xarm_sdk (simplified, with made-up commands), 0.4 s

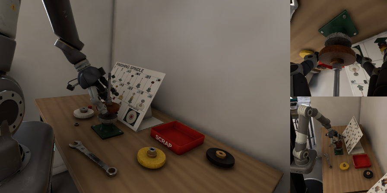R 352 344 119, 50 -21 -84, 39 92 0, 90, tips 0 -61 176, 30 119 162, 0 52 178, -30 118 163. Camera 199 -324 374, 42 86 -28, 91 -41 11
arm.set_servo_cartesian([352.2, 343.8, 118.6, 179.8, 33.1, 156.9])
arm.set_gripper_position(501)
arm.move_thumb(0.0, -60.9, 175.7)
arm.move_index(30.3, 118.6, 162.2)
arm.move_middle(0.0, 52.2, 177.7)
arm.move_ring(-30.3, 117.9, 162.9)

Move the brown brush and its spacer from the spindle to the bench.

arm.set_servo_cartesian([352.2, 343.9, 124.6, 179.8, 33.1, 156.9])
arm.set_gripper_position(416)
arm.move_thumb(0.0, -44.9, 175.7)
arm.move_index(30.3, 105.3, 171.1)
arm.move_middle(0.0, 31.4, 175.7)
arm.move_ring(-30.3, 108.9, 169.8)
